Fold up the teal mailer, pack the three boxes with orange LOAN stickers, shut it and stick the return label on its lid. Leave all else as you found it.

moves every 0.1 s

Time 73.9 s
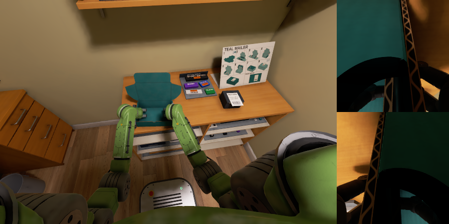C556 R505681369498583556400500496005t518488627i518510625m482509627r482488628e540643265 L449681366499583556400500498005t519513629i518492627m482492627r482514628e450643256

R498511501509500500500t500502499i500503502m500493496r500510494
R498513500508500500500t500501500i500503502m500493496r500509495
R498516500507499500500i500499498m500494496r500507496
R499517500506499500500t500500501m500495496r500507496
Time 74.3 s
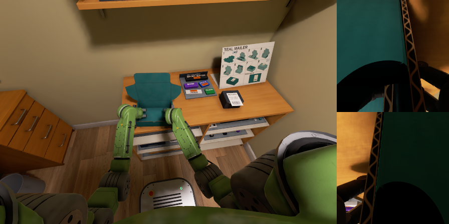C556 R505682370497577564400500495009t518487626i518512627m482509627r482487628e541644263 L449682367499583556400500498005t519513629i518492627m482492627r482514628e450643256

R499517499506500500500i500499498m500496497r500507496
hold
Ri500501501m500497498r500507497
hold
hold
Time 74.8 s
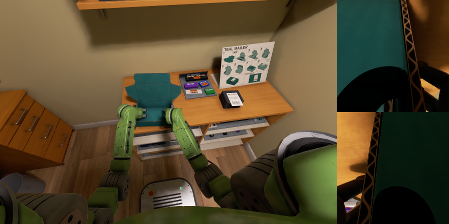C556 R504682370496577563400499495009t518486627i518511626m482508627r482486628e541644263 L449681367499583556400500498005t519513629i518492627m482492627r482514628e450643257

R500513500505500500500t500501500m500499499r500504499 L502509498t500493496i500507496m500510495r500487495
R499509500503500500500t500501500i500500499m500499500r500501500 L502506498499500500500t500501500i500501500m500501500r500499500
R499505501503500499500t500499500i500501499m500501500r500499500 L501504499i500499500m500499500r500501500
R499501501502500500500t500498500i500502500m500502500r500498500 L501502499500500500500t500502500i500498500m500498500
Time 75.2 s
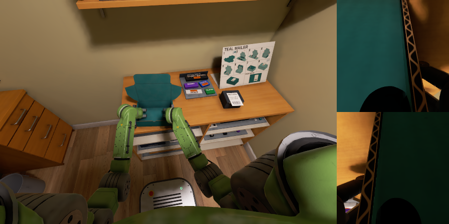C556 R504681370496578562400499495010t518485627i518511625m482509627r482485628e541644263 L449681366498583556400500498007t519514629i518491627m482492628r482515628e450643255

Rt500497500i500503500m500503500r500498500 L500501500t500502500i500497500m500497500r500502500
R499498501501500500500t500497500i500503500m500503500r500497500 L500497500499500500500t500503500i500497500m500497500r500502500
R500483498494500499500t500494501i500507502m500510501r500493501 L500482498494500500500t500509501i500489501m500489501r500509501
R502466497486500498500t500495503i500507504m500511503r500493502 L500465497488499499500t499507501i500489502m500489502r500509501
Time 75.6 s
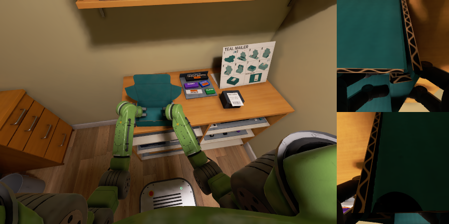C556 R505679369497581559400499495017t518482627i518515626m482513627r482482628e540643264 L449678366499585553400500498015t519518629i518487627m482488628r482517629e450642257

R504456495481500499500t500496503i500507504r500495502 L497457495486498499500i500491503m500490503r500507502
R507456492481500499500i500505503m500506502 L493457492485498500500r500501501
R515459485484500499500t500499501m500503501 L485460485487499500500
R524463479487501499500i500502501 L477464478489500500500i500499500
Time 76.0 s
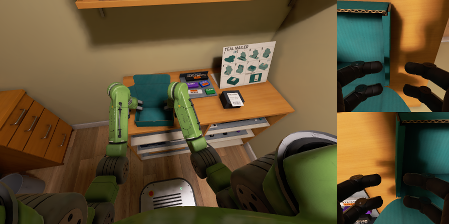C556 R510659363498594534400500495028t518477630i518522630m482522630r482477630e537633275 L444659360499594534400500495029t518523630i518478630m482478631r482523630e449632267

R529466475489501500500 L472467473490500500500i500499500m500499500
R531467474490500500500 L471467472490500500500
R531468475490500499500 L471468473490500500500i500499501r500500501
R528471478491500499500 L472471475491500500500
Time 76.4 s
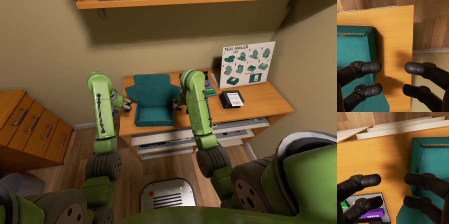C556 R523645353499598521400500495029t518477631i518523630m482523630r482477630e540623275 L432646349499598521400500495030t518523630i518477630m482477631r482523630e445623268

R518482486494500499500 L482482484494500500500
R506493494 L494493494
R501499498499500500500
hold
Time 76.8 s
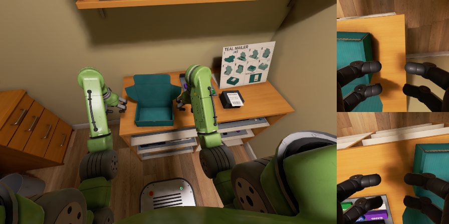C556 R526642351499598518400500495029t518477631i518523630m482523630r482477630e542618274 L429643346499598518400500495030t518523630i518477631m482477631r482523631e443617268

L500500499
hold
hold
R501499498 L500499498
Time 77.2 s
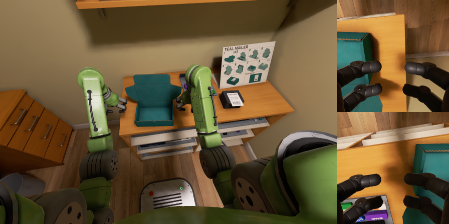C556 R526642350499598517400500495029t518477631i518523630m482523630r482477630e542618274 L429643346499598518400500495030t518523630i518477631m482477631r482523631e443617268

R502499497
L501500498
L501500498
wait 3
Lt500505506i500495505m500495505r500505505
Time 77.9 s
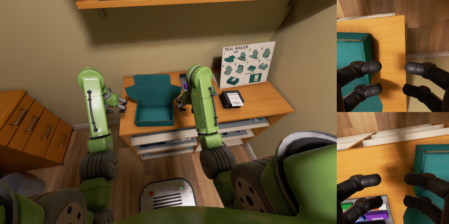C556 R526642350499598517400500495029t518477631i518523630m482523630r482477630e542618273 L429643345499598517400500495030t518523630i518477631m482477631r482523631e443617268

Lt500518514i500481514m500480514r500520514
Lt500533517i500462517m500462517r500538517
Lt500540511i500458511m500457511r500543511
Li500471503m500471503r500529503
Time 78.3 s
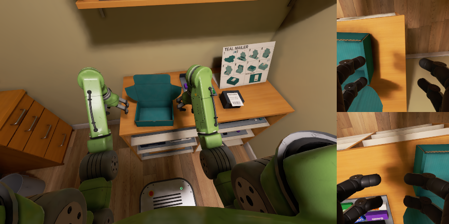C556 R526642350499598517400500495029t518477631i518523630m482523630r482477630e542618273 L429643345499598517400500495096t518554648i518443648m482443648r482557649e443617268

Lt500520498i500483498m500483498r500517498
Lt500509498
Lt500505499i500496499m500496499
hold
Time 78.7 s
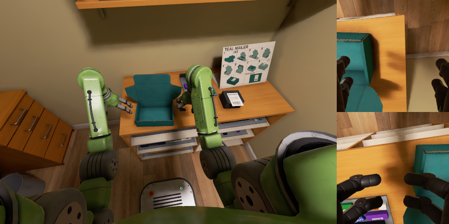C556 R526642350499598517400500495029t518477631i518523630m482523630r482477630e542618273 L429643345499598517400500495126t518573646i518427647m482427647r482573647e443617268

Rt500499502i500502502m500502502r500498502
Rt500489509i500511510m500511510r500489510
Rt500472516i500529517m500529517r500471517
Rt500461514i500543514m500543514r500457514
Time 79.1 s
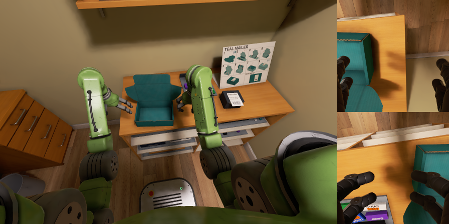C556 R526642350499598517400500495065t518459644i518541644m482541644r482459644e542618273 L429643345499598517400500495126t518574647i518426647m482426646r482574647e443617268

Rt501464508i500539507m500539507r500461507
Rt501476501 L500499499
Rt500487499i500511499m500511499r500489499
hold
